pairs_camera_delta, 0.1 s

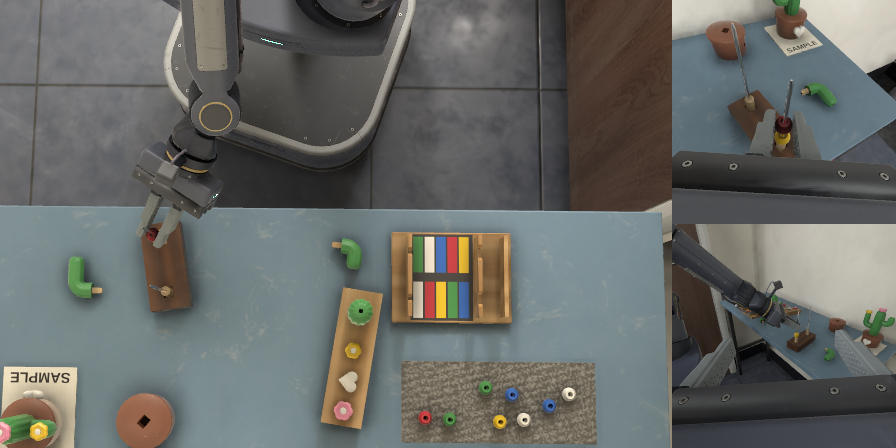R -517 -290 1207, 76 64 2, -63 75 -21, 110. L -260 13 1343, -45 77 46, -84 -54 7, 19. Base. Camera 1434, 0 -13 -99

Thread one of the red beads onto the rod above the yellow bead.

R: position x=+0 y=+0 z=+0 rotation rx=-0.1 ry=-0.1 rz=+0.0 | L: position x=+0 y=+1 z=+14 rotation rx=+0.1 ry=+0.0 rz=+0.0 grip=+13
